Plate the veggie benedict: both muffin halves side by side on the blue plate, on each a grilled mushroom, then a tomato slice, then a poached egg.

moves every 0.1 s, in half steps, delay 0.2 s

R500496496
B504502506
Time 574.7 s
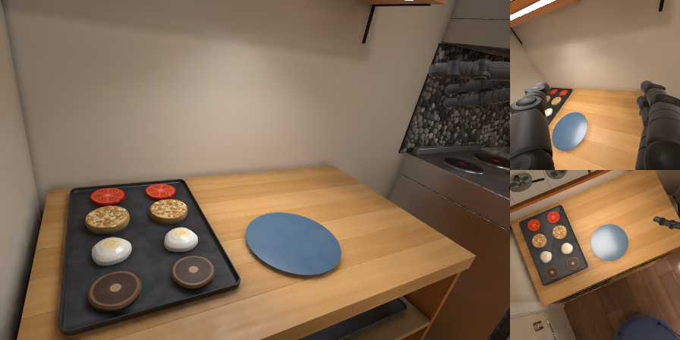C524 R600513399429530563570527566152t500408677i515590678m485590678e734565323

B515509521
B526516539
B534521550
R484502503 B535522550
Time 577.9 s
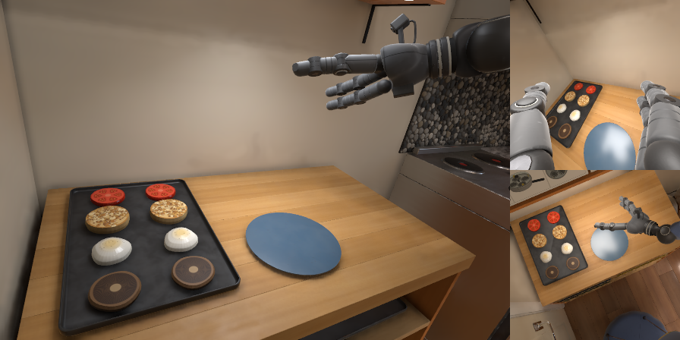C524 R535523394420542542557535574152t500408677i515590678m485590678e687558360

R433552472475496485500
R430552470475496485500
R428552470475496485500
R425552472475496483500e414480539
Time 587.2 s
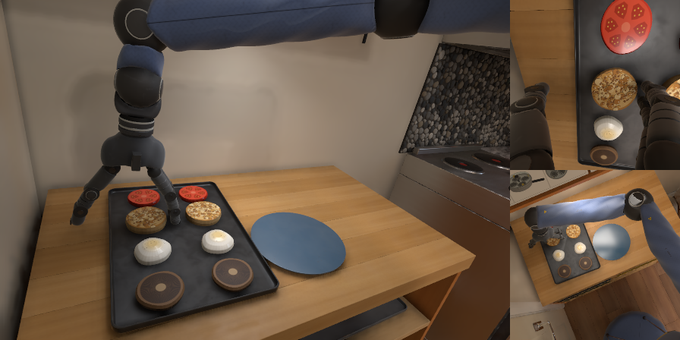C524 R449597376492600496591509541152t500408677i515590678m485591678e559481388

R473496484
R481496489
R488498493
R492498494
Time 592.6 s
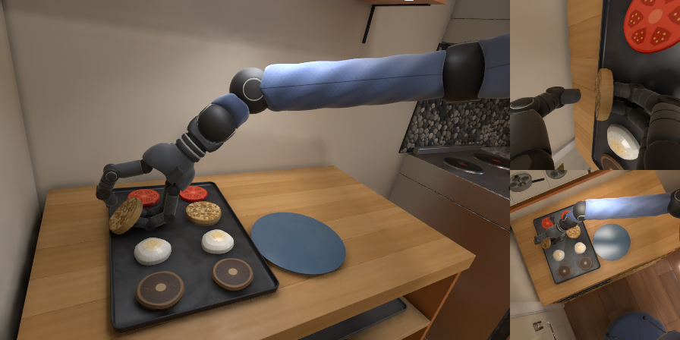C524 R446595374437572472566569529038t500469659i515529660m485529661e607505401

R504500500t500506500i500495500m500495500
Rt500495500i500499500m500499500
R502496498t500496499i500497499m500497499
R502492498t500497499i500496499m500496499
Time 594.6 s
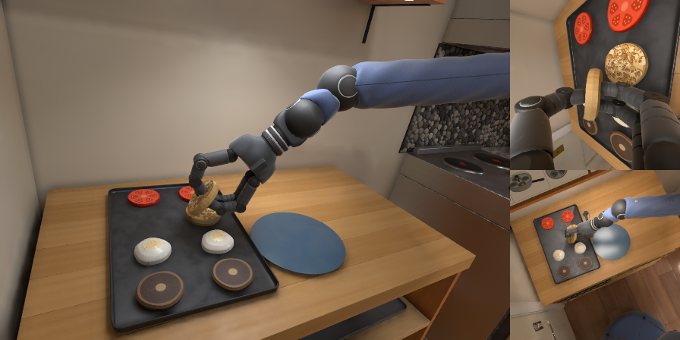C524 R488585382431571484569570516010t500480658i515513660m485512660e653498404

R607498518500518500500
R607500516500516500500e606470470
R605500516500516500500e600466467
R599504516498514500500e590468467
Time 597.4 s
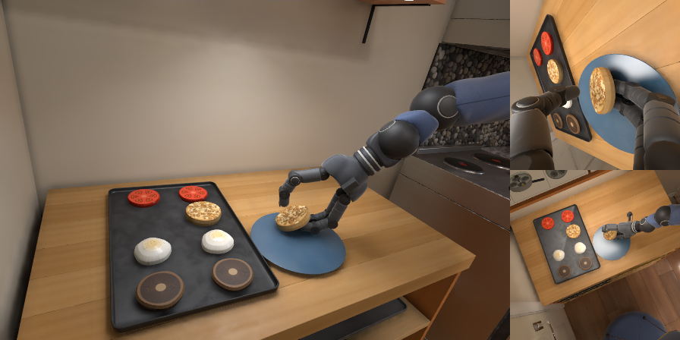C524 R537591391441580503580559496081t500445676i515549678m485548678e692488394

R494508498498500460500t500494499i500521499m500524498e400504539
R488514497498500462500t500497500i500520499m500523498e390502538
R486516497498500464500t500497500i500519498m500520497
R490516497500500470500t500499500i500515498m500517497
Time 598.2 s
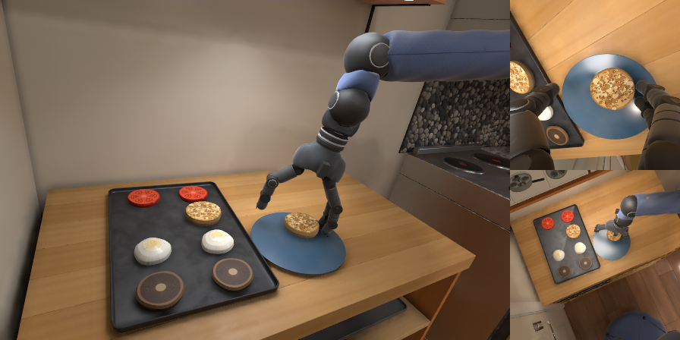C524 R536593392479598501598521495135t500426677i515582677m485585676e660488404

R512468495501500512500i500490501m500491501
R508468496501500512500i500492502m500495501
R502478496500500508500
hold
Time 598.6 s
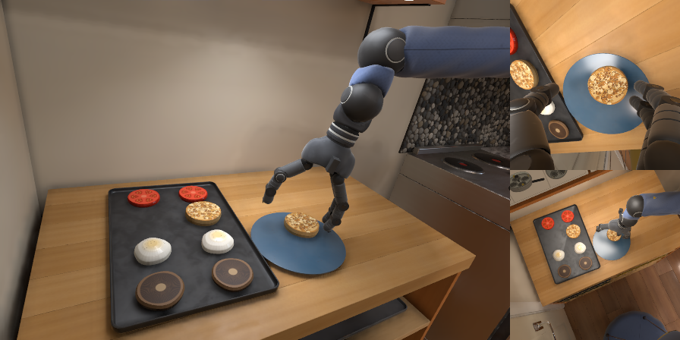C524 R539589392473596502596527495127t500425676i515576677m485575677e665486403

Ri500499500
hold
R498496496t500494500i500505500m500506500
R480486495506496502500t500487500i500514500m500514500
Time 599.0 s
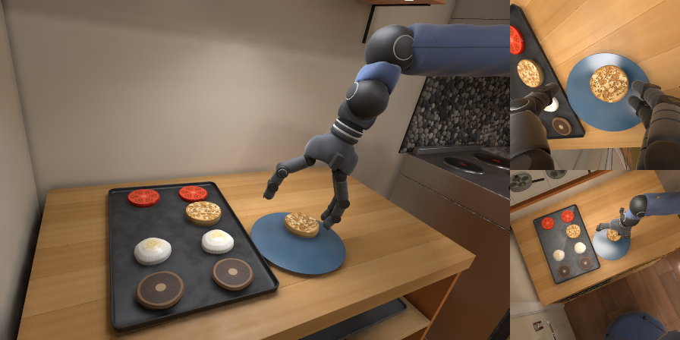C524 R539587392471596501596529495125t500426677i515573678m485573678e669485403

R458474494514490505500t500484500i500516500m500516500
R432466492520486507500
R414464491522482507500
R398470490518478503500e411496517
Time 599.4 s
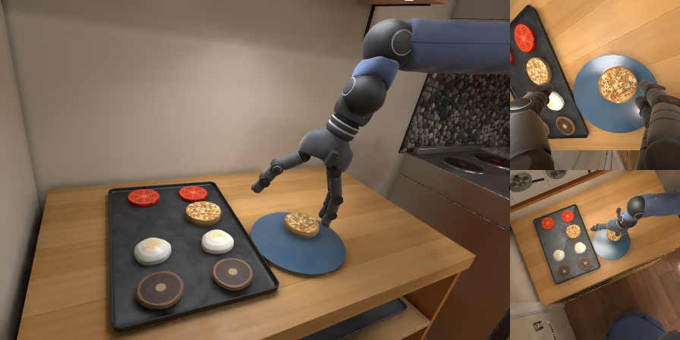C524 R531583391468594507595532503152t500409677i515590678m485590678e663485404

R392478492510478497500e387496516
R388490494507478490500
R388500494505478488500
R392514494499478488500
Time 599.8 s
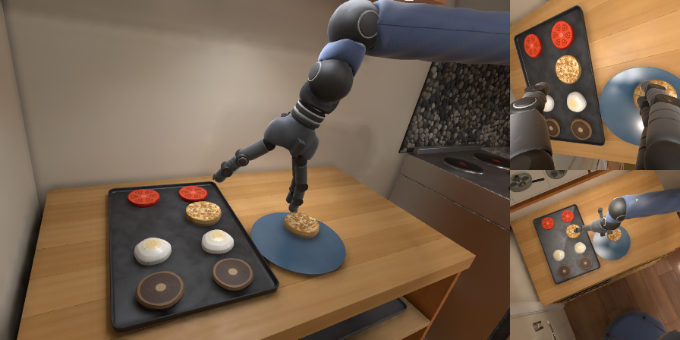C524 R508579390468594510593530521152t500408676i515590678m485590678e639485407

R396522494495478486500
R406534497491480483500
R418538495487484481500e375506479
R440534497489488485500e397492480
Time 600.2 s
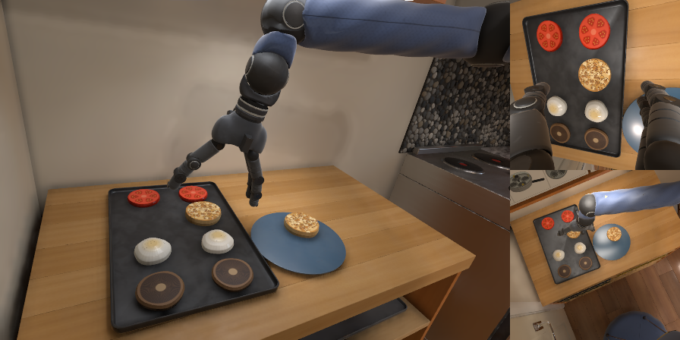C524 R486585390477597501591521535152t500408677i515590678m485590678e611487406

R458520498493492490500e429476486
R482508499e460484492
R496500498e486494497
Re500498500
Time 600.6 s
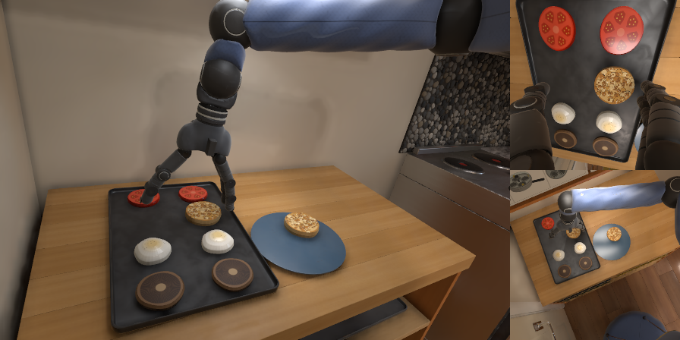C524 R477591389486599493590516540152t500408677i515590678m485590678e596484403

hold
R498498496
R498510494502500496500
R500522494504498492500
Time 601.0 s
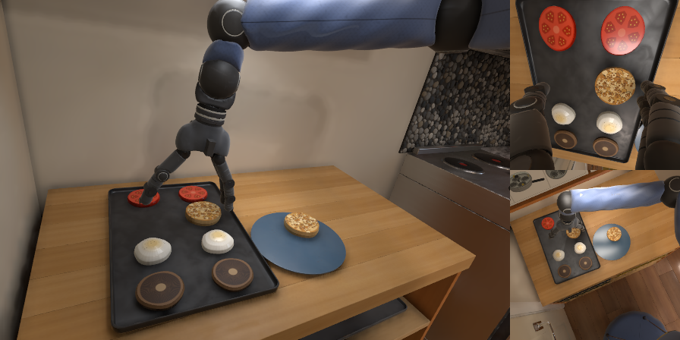C524 R477591389486599493590516540152t500408677i515590678m485590678e595483403

R500526494505498490500
R502522494504500492500e466498490
R500514494e478486495
R496506496e486484497
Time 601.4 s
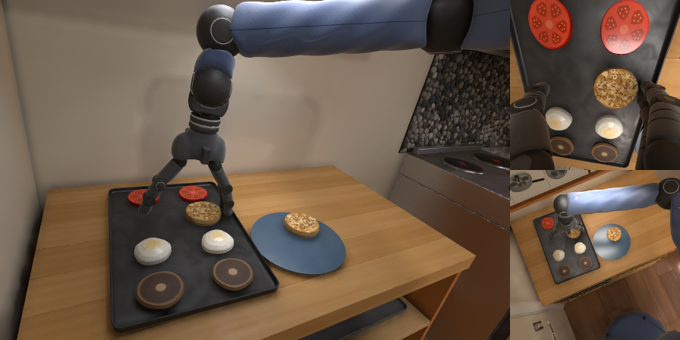C524 R477596388492600496591509541152t500408677i515590678m485590678e589483401

R488502491
R477498487
R463498482
R455498477
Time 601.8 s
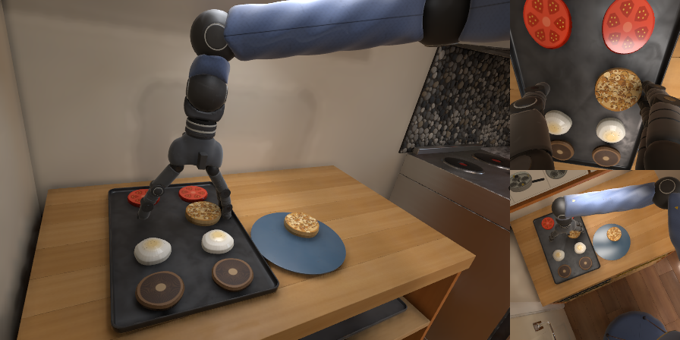C524 R475598387492600496591509541152t500408677i515591678m485591678e585481400

R446496471
R440496471
R434496468
R430498466
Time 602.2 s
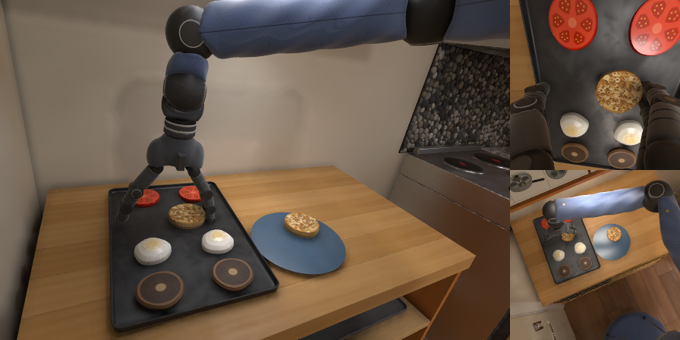C524 R465598383492600496591509541152t500408677i515591678m485591678e577482397

R434496466
R440496469
R449496475
R457498480
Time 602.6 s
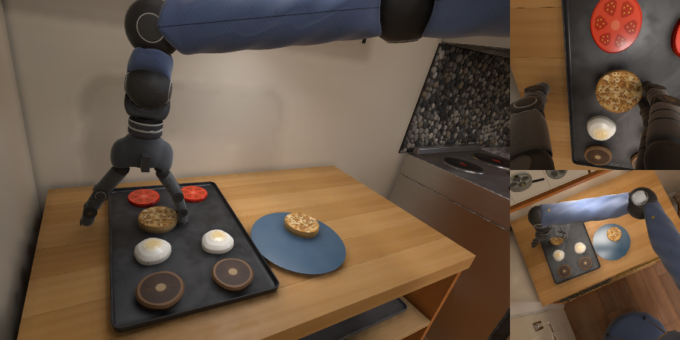C524 R451598377493600496591508541152t500408677i515591678m485591678e563482390

R467496482
R475496485
R484498491
R492498494
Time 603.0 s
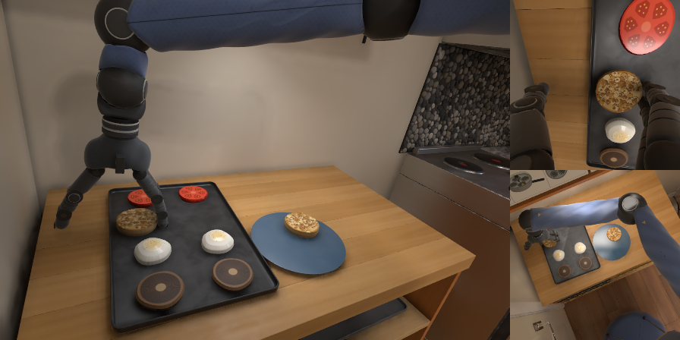C524 R442598373492600496591509541152t500408677i515591678m485591678e553483384

R498500496
R500500496
hold
R500500496
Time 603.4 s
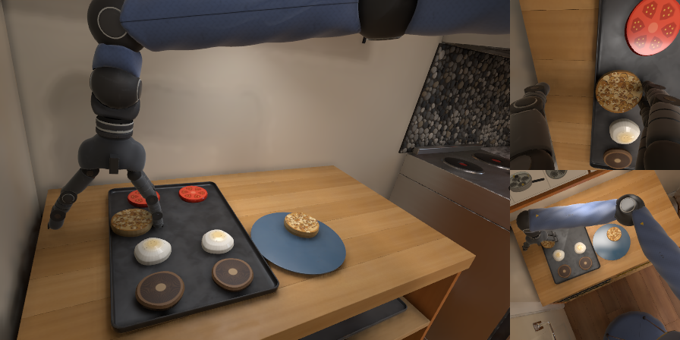C524 R441598372492600496591509541152t500408677i515591678m485591678e552483383

hold
hold
R504492498498500508500t500505500i500495500m500495500
R508484498493500516500t500512500i500488500m500488500
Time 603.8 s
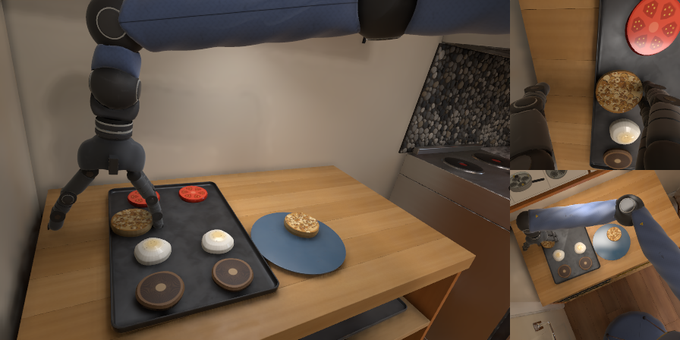C524 R441598372493600496591508541152t500408677i515591678m485591678e552483383

R514484501491500518500t500512500i500488500m500487500
R518490503493500516500t500510500i500489500m500488500
R518492503493500514500t500507500i500488500m500488500
R516494505493500514500t500506500i500488500m500487500
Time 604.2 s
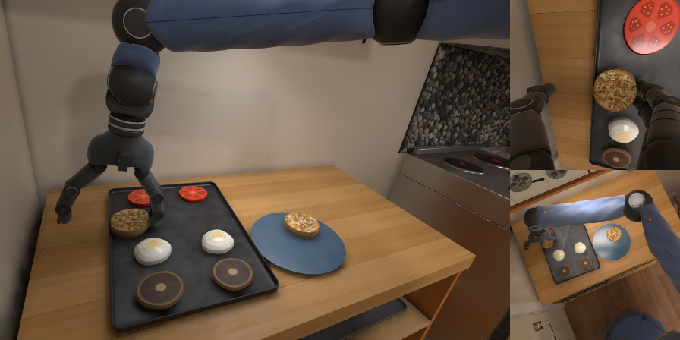C524 R443596372484598493590518541136t500420677i515579678m485579678e560484388

R516496505493500514500t500505500i500488500m500487500
R518496505493500514500t500506499i500488500m500487500
R518496503493500514500t500507499i500487500m500487500
R516498503493500514500t500508499i500487500m500487500
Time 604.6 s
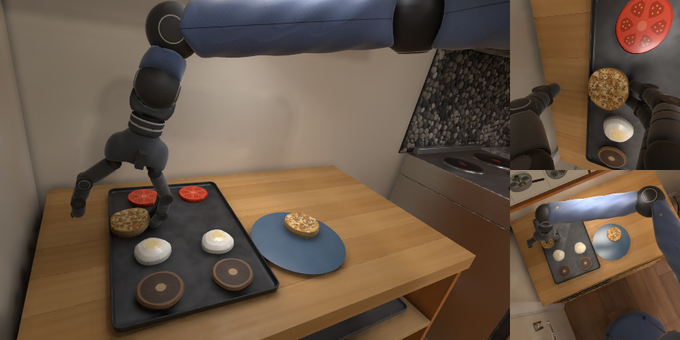C524 R446595374474596488587529539112t500429677i515565678m485563678e574487395

R514502503493500514500t500508500i500487500m500487500
R514506503493500514500t500509500i500487497m500487495
R510514501493500512500t500509500i500487491m500488490
R508520500495500512500t500510500i500487484m500486483
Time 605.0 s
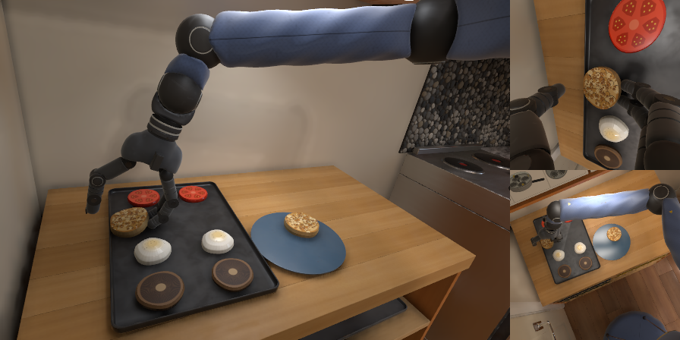C524 R449595375466593485585537538091t500437676i515551677m485550678e582489398

R504516498495500510500t500509500i500489486m500490487
R502506500495500510500t500512494i500496493m500496493
R498494496493498520500t500512489i500497497m500499498
R496484494488500529500t500512485
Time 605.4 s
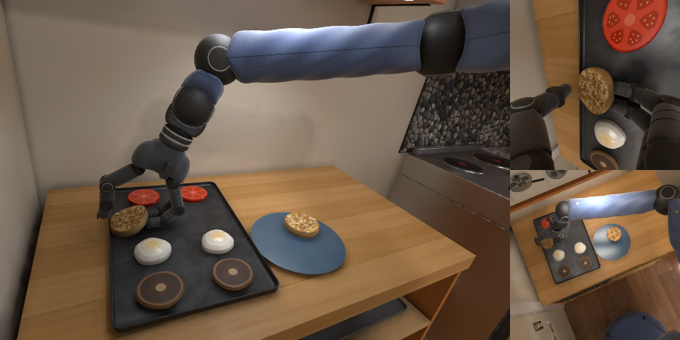C524 R450598376460590482582544536063t500449676i515535662m485534661e590494400

R496480494486500533500t500509493m500498499
R492480494486500531500t500500503i500497499m500497499
R488486493489500523500t500498503i500499500m500499500
R484492493493500516500t500502494
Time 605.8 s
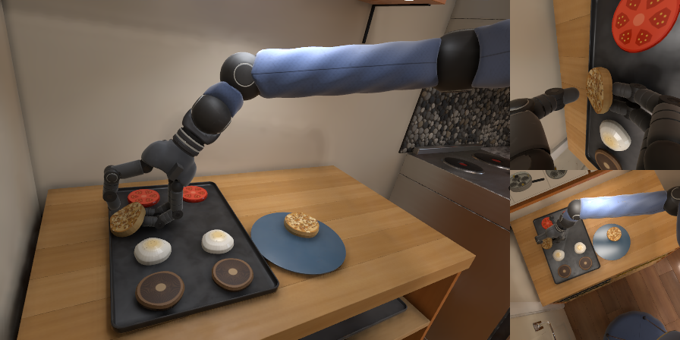C524 R449595375444579475572562533047t500464663i515533660m485533660e602501401

R486496491t500502496i500499500m500499500
R488498491t500502495i500501500m500501500
R492496494t500501498
hold
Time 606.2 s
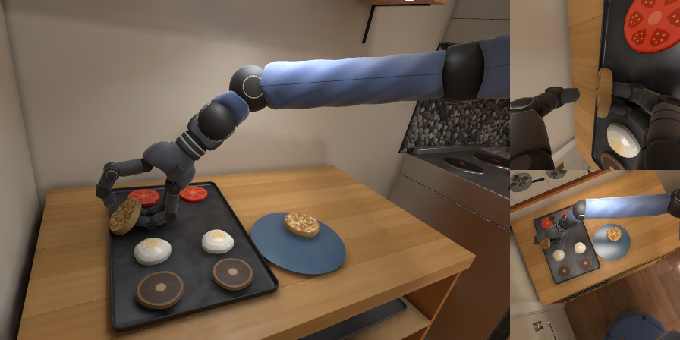C524 R446594374437572472566569530045t500464661i515532660m485532660e607505401

hold
hold
R504502498t500503499i500496500m500496500
R508506500t500510499i500488500m500488500
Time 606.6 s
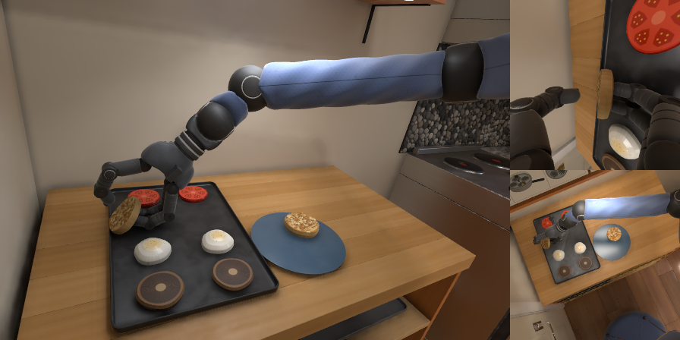C524 R445594374437572472566569530045t500465659i515533660m485533660e606505401

R510508501t500511500i500488500m500488500
R508506500t500511500i500488500m500488500
R506502500t500508500i500495500m500495500
R504500500t500507500i500495500m500495500
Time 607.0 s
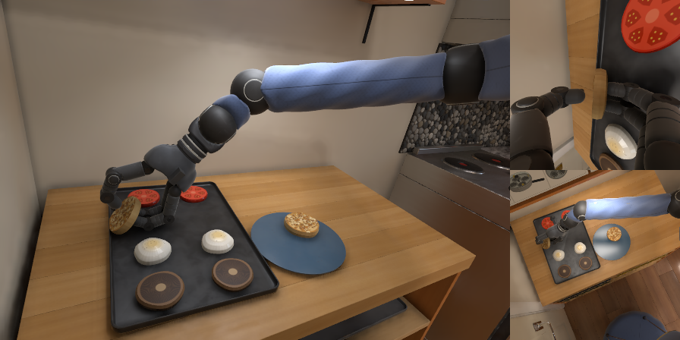C524 R447596374437572472566569530026t500475659i515523660m485523660e607506401

Rt500495500i500499500m500499500
R502496498t500496499i500497499m500497499
R502490498t500497499i500497499m500497499
R502486498500500502500m500497500
